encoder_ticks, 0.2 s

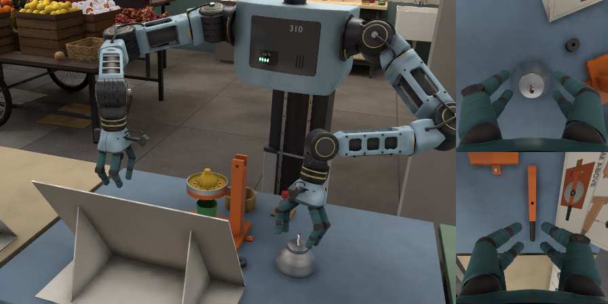R joints 72 52 -85 91 -101 81 -151, 504 -269 171, 0 0 -100, 99 17 0, 28, tips 19 -22 131, 19 22 131, -19 22 131, -19 -22 131. L joints 25 53 -58 121 -145 75 -42, 405 180 94, 29 -6 -95, -21 -98 0, 66, tips 19 40 131, 19 -42 131, -19 -41 131, -19 42 131. Torso joints 833. Base. Camera 1340 457 719, -82 -41 -40, -46 89 3
2872,2644,1075,3083,899,2967,334,28,19,-22,131,19,22,131,-19,22,131,-19,-22,131,2331,2652,1386,3427,395,2898,1572,66,19,40,131,19,-42,131,-19,-41,131,-19,42,131,833,0,0,2048

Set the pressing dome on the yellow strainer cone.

2872,2644,1075,3084,899,2967,334,28,19,-22,131,19,22,131,-19,21,131,-19,-21,131,2326,2631,1374,3381,376,2868,1562,55,19,34,130,19,-33,131,-19,-33,131,-19,33,131,833,0,0,2048
